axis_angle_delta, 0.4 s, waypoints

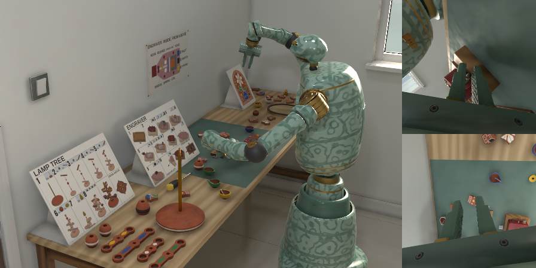R 454 -331 376, 20 -17 -96, -98 1 -20, 21. L 408 112 51, -61 -56 -55, 75 -21 -62, 11. Base. Camera 117 2371 1079, 20 -91 -38, -98 -21 1

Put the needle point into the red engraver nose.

left position: -0.1 -0.3 0.0; rotation: -0.43 -0.87 -0.22 0.1; gripper: 0.9
